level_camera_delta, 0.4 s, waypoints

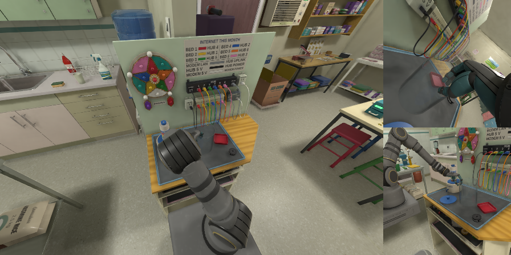R 42 614 534, 27 92 28, 65 -39 65, 13, tips 12 26 105, 17 52 105, 3 53 105. Base. Head -18 44. Camera 765, 0 69 72, 100 0 0

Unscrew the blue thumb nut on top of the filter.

R500439500500500500508t500495499i501504500m500504500 B500500500 E501500
